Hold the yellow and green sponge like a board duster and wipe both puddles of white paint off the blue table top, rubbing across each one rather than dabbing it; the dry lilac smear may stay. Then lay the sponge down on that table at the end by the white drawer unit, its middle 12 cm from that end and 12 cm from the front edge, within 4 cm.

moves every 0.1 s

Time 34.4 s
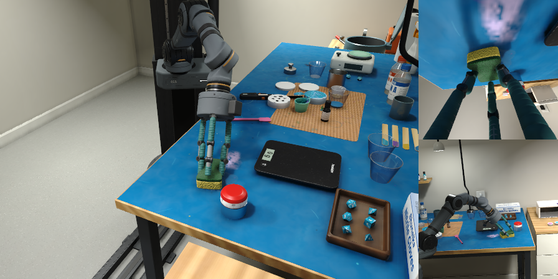C532 R498628418489581442592530524048e489551515

R469504479
R478504477
R493503483
R509503492
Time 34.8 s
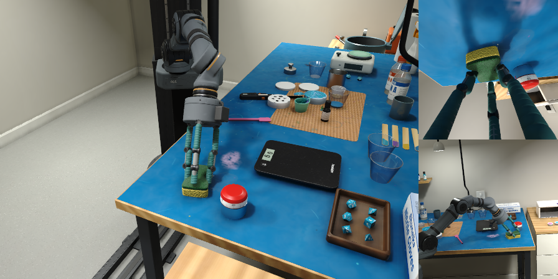C532 R491628411489581443593529524048e484557509

R522503503
R531503514
R531503521
R522503523
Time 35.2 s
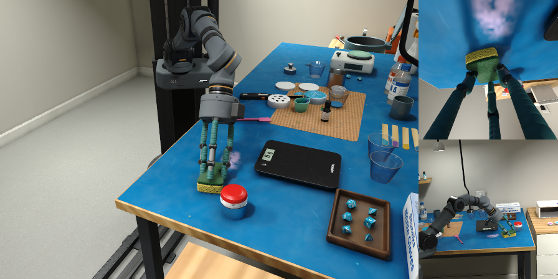C532 R502628417489581442592530524048e490554512

R507504518
R491504509
R478504497
R469504486
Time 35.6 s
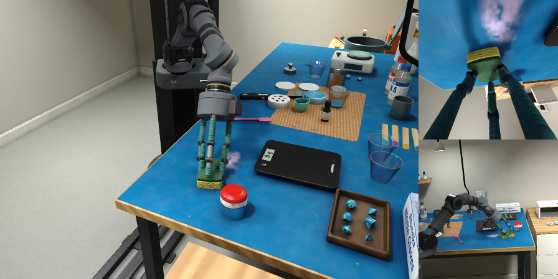C532 R498628418489581442592530524048e489551515

R468504479
R477504477
R488504483
R495504491
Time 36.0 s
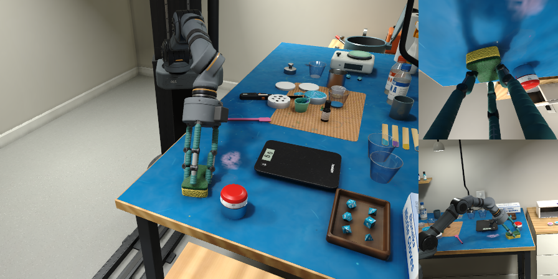C532 R490628411490581443592529525048e484556509

hold
hold
R498496499
R497488500500500500500
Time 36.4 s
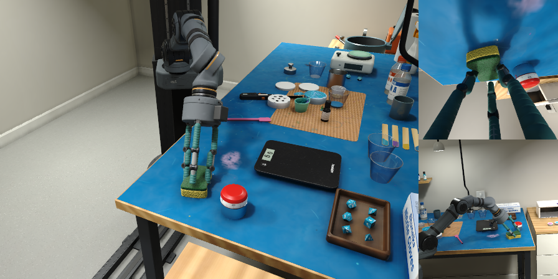C532 R490627411489581443592529524048e484557509

R491478501
R485473501
R482489501
R483514501
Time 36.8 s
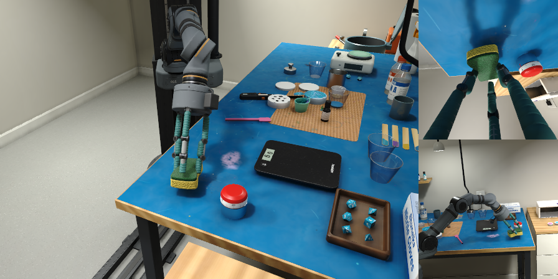C532 R483620411489581443592529524048e480553511

R489522500
R495517500
R500508501
R500503501500501500500
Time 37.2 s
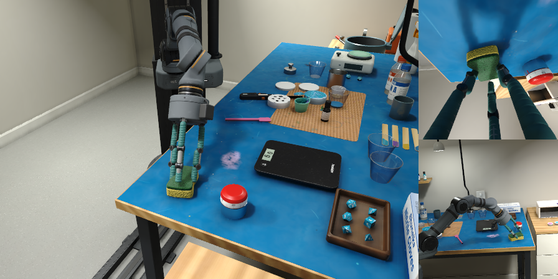C532 R482626411489581442592529524048e478554510

hold
hold
R500501500500500500540
R500501500500500500540
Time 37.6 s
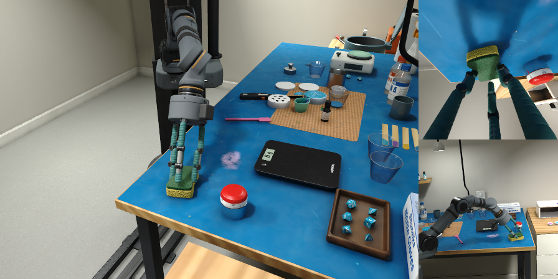C532 R481626411489581442593529524053e478554510

R500501500500500500540
R500501500500500500540
hold
hold
